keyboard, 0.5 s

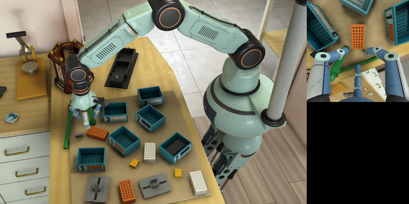R -249 949 865, 0 100 0, -77 1 -64, 53, tips 0 -35 147, 30 17 146, -30 17 146. Base. Camera 1046, 0 70 71, 100 -1 0

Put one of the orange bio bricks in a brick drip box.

> a4 f45 w1 x1
